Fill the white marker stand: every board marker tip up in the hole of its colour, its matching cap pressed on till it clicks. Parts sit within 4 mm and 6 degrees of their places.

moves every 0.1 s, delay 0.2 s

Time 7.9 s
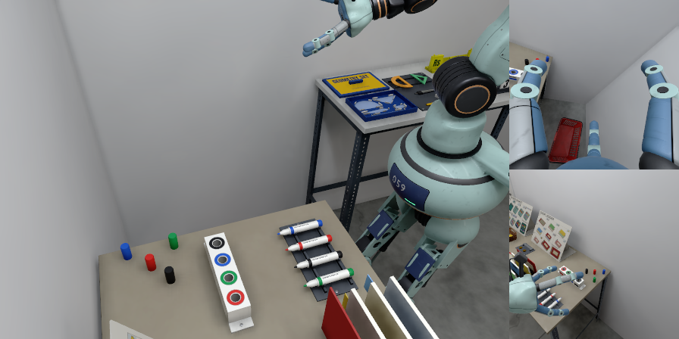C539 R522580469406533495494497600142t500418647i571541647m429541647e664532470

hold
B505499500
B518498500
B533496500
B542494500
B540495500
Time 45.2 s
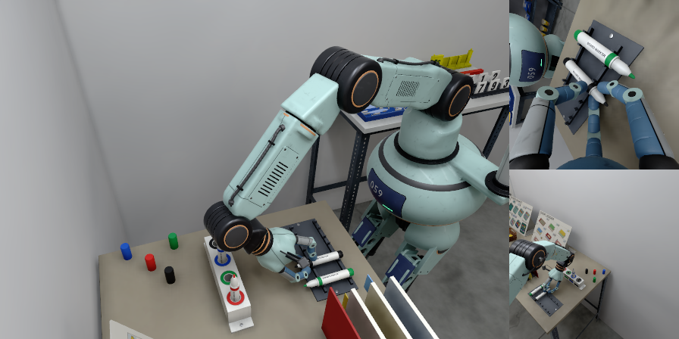C539 R523683390565573522431569477015t500481646i513507646m489506646e537584417

R497469501496498507500
R494463503495498509500i484493491m516494491
R489463505493497513500
R485468508492496515500
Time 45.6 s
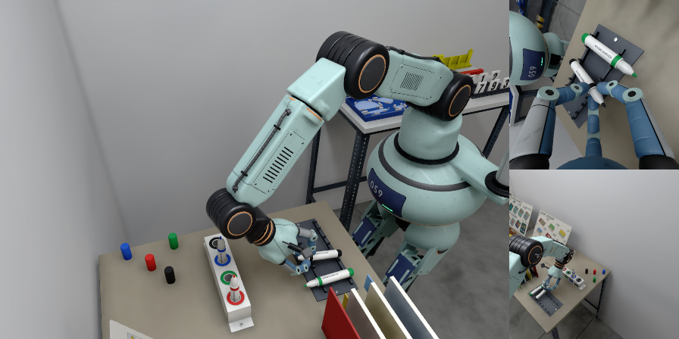C539 R522674390559579520427562472012t500483645i512506646m489505645e542571421

R483475509492496516500
R481480509492496516500
R480484509492497516500t500508497i483493491m516495491
R479486510491497516500
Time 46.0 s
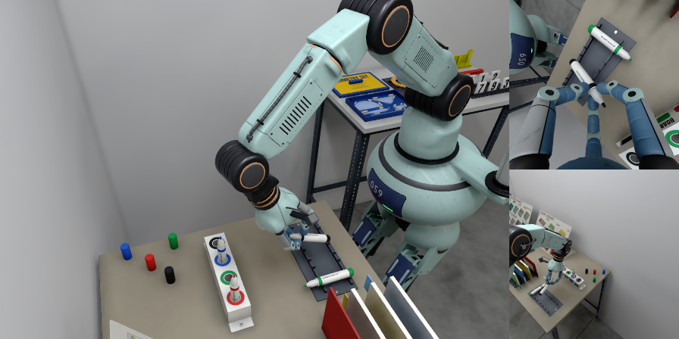C539 R514660394536593512416537461012t500483645i512506646m489505645e551555429

R479487510491496517500
R479487510492496517500
R480488510492496516500
R480489510491496516500i482493490m517496491
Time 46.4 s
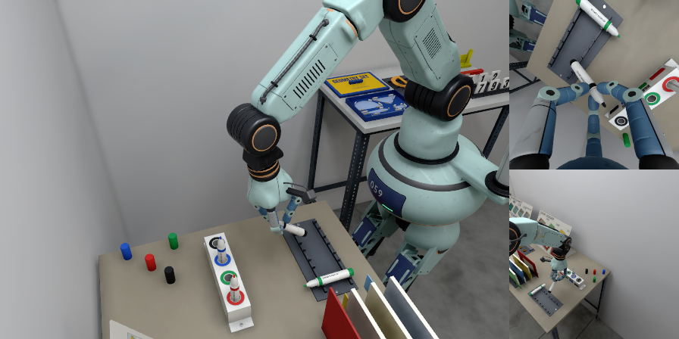C539 R504655398511599500412510453012t500483645i512506646m490505645e558545438

R479489510491497517500
R478489509491497517500
R476491507492496516500i483494490
R474494504492496516500
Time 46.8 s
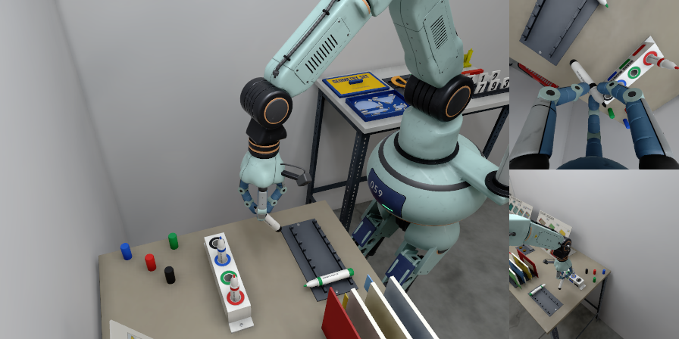C539 R495651401490599489415486449012t500484645i512507646m490506646e564539445

R472497501491497516500
R469499499491497517500t500506497i482494490m516496491
R469503496492497515500
R472506493494497512500
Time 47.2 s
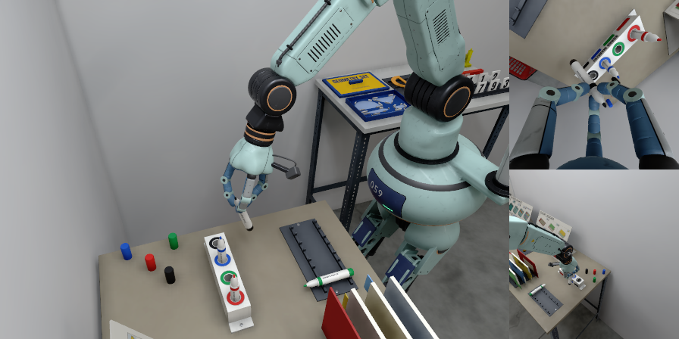C539 R483648402469592475425460448012t500484645i512507646m490506646e564538448

R482505495497498507500m517496491
R493502498
R500500499499500501500
R501500500i482494490
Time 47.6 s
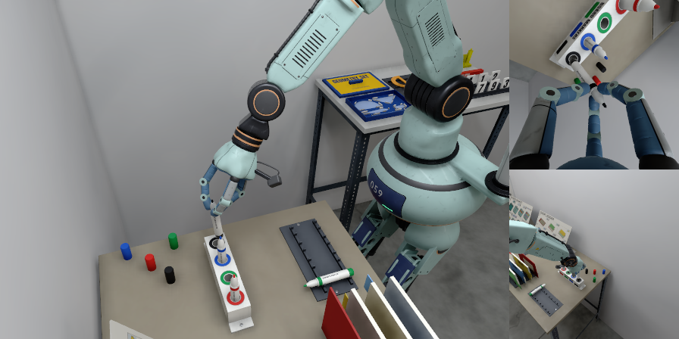C539 R473650400457584467433446449012t500484645i512508646m489506646e561540447

Rm518497491
hold
Rm517497491
Rt500505498
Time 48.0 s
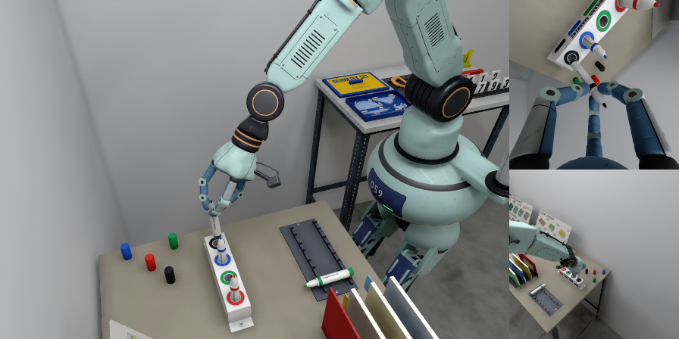C539 R473650400456584467434445449012t500484645i512508646m490507646e561540447

R500500499500501500500
R501502499499504502500i482494490m518497491
R503504500499508504500
R503504500499509504500t500504498
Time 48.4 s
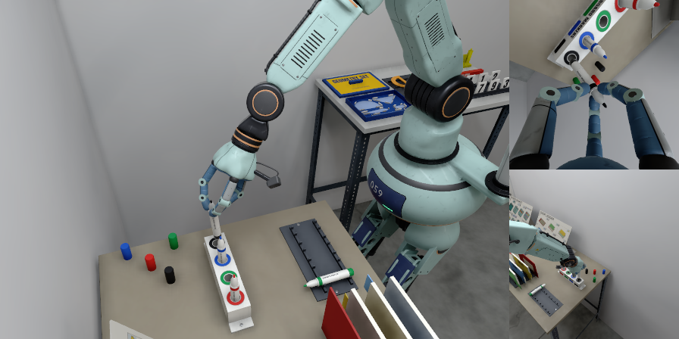C539 R473650400455583467433444451012t500484645i512508646m490507646e561540447

R502503500499507503500
R501504500499506502500
R501505500499504502500
R501507499
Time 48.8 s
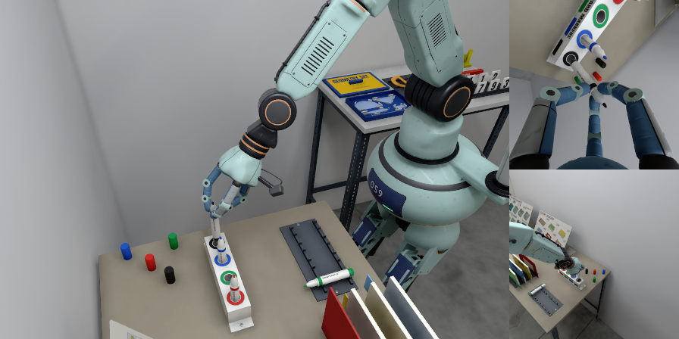C539 R474651400448580471431440459012t500484645i512508646m490507646e562540446

R500507499i481495490
R500507500m518497490
R500506500
R500506500m518498491
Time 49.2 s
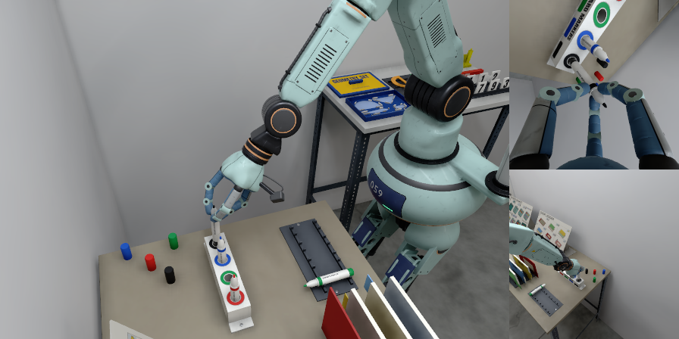C539 R474654399446579472431439461013t500484645i512508646m490507646e561541444

hold
hold
Rt500503499m518497491
hold
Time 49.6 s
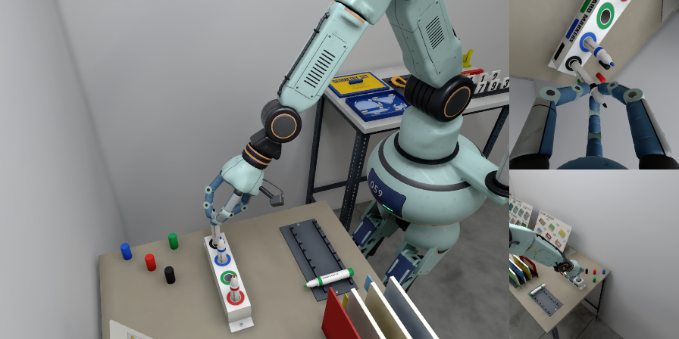C539 R474656399446580473431440461013t500484644i512508646m490507646e560542444

hold
R500507500
R500514501
R500519501
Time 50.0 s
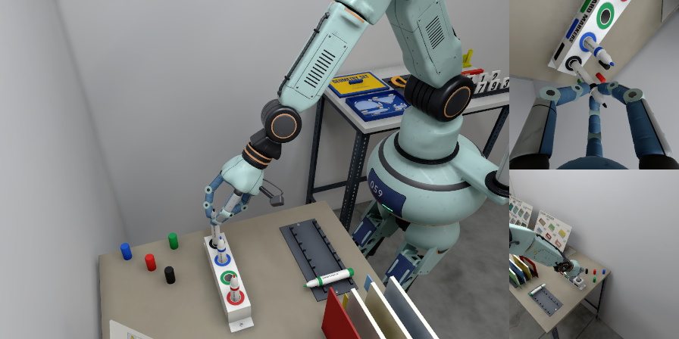C539 R474657400446580473431440461013t500484645i512508646m490507646e559542443

R500518501t500502499i486495493m513496494
R500513501499500499500t500501500i495499498m505499498
R500508500t500499500i501501500m499501500
Rt500497500i503502500m498502500
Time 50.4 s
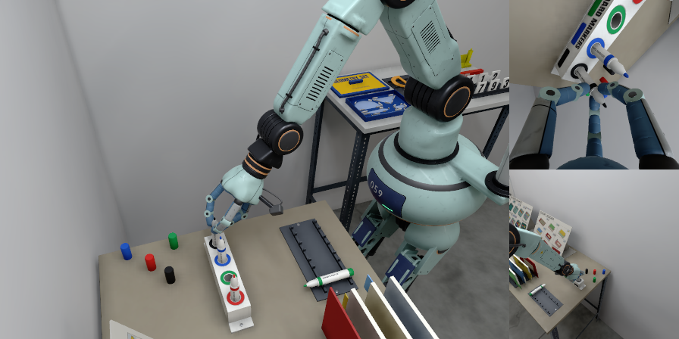C539 R474664400446580472430440461013t500484645i512508646m489507646e555545442

R500501500t500495500i504502500m496503500
Rt500491501i509504500m490506500
Rt500494501
Ri505502500m493503500
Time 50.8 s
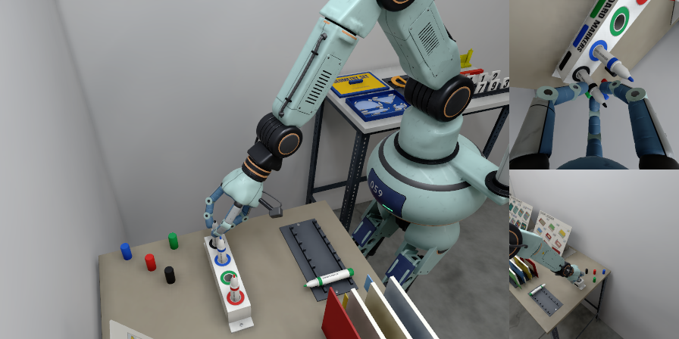C539 R474665400447580472430440461023t500479645i517510647m485510646e555546442

Rt500499501m497501500
R500498500
R500487500
R502476499500500499500t500498500i502501500m499501500
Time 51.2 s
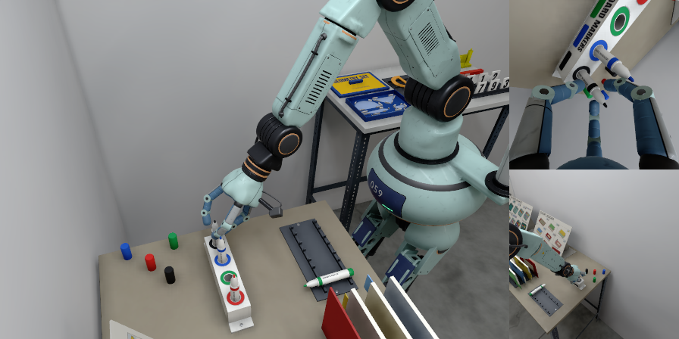C539 R474665400447580472430440461034t500475646i522513647m478513646e555546442

R510474495502500495500
R520481491504500490500
R527493487506501486500m499500500
R530503486506501484500
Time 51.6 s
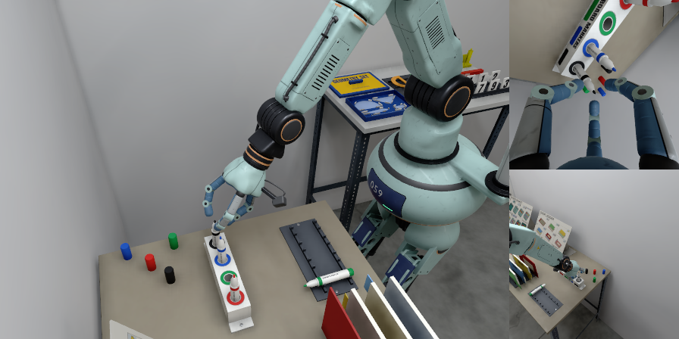C539 R478655398453584474426446460037t500473646i523513647m477514646e562541444

R529507485507501482500
R525507486507501482500
R521506487507502482500
R519506487506502482500
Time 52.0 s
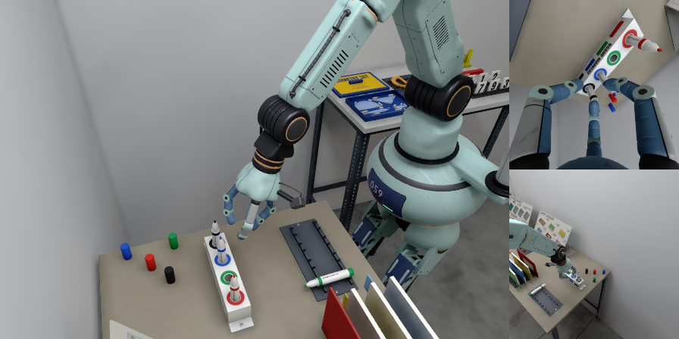C539 R492658392478596486414474457038t500473646i524514647m477513646e562542440

R517506488506501482500
R515505488507501482500
R514505488507501482500
R513506489506501482500
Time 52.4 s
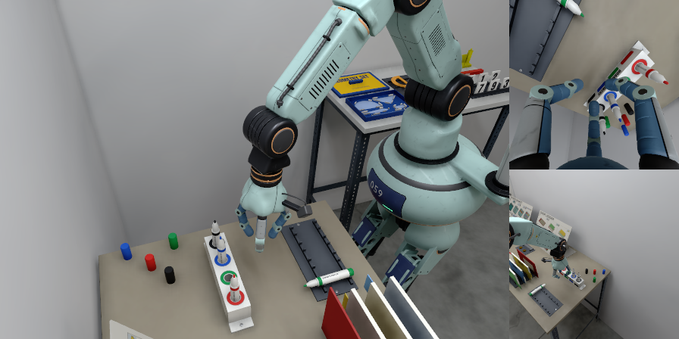C539 R500660387504600496409502458038t500473646i524514647m477513646e557548433

R513506489506501482500
R513506489507501482500
R513506489507501482500
R513506489507502482500
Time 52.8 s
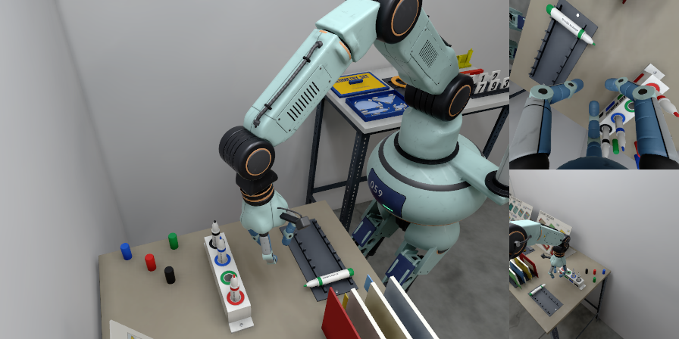C539 R507662382530595506413530461038t500473646i524514647m477513646e549559426

R513507489506502482500
R514509489506501482500
R514513490507501482500
R515517491507501484500
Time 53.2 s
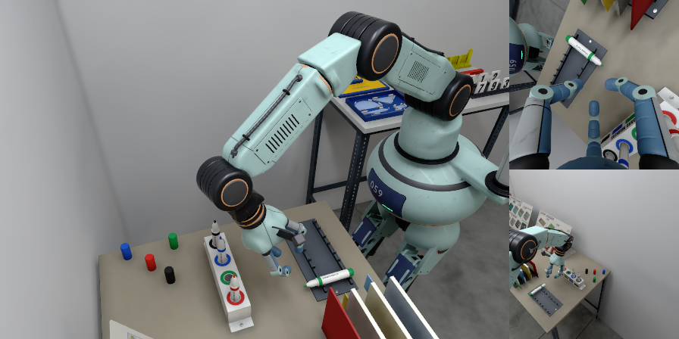C539 R514666378554583514424556467038t500473646i524514647m477513646e542574419

R514522494505501488500
R512524497502501492500
R507516499501501496500
hold
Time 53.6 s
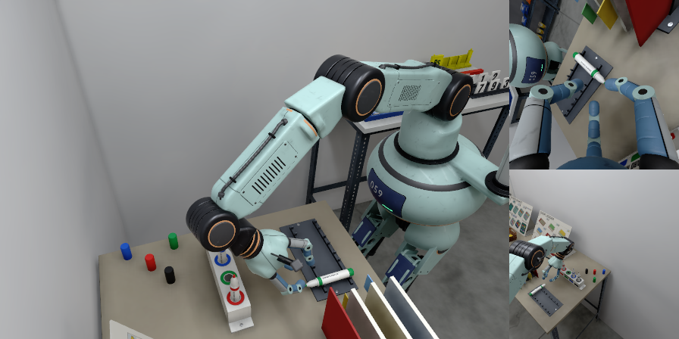C539 R519673376567572518433569472038t500473646i524514647m477513646e538589414

hold
hold
hold
R506506502499500501500
R513513504
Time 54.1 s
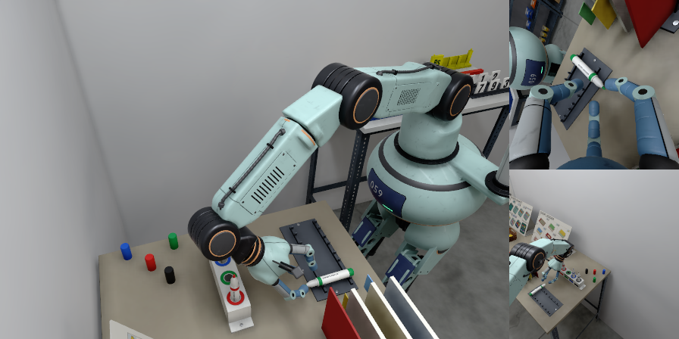C539 R520675376567572518433569473038t500473646i524514647m477513646e538591413

R515515504
R513514503500500501500t500504500i495497500m504498500
R510512503
R508510503t500504500m504498500
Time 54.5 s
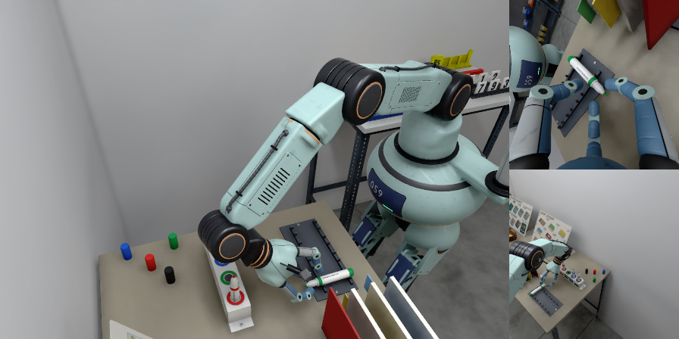C539 R525681377567573517433568472037t500474646i523513647m477513646e539588413

R504506501t500504500i495497500m504498500
R501502500t500504500i495497500m504498500
Rt500504500m504498500
Rt500499500i495497500m504497500
